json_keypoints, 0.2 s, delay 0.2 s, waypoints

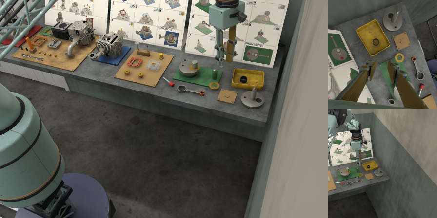R 694 -613 88, -14 -9 -99, -86 50 8, 41. Camera -331 -835 906, 60 32 -73, 40 -91 -7
{"arm": {"points": [710.6, -602.3, 206.1, 720.3, -628.1, 85.4, 667.4, -597.3, 90.1]}}

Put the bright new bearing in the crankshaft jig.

{"arm": {"points": [728.0, -556.1, 206.4, 722.0, -589.7, 87.3, 680.6, -544.0, 92.5]}}
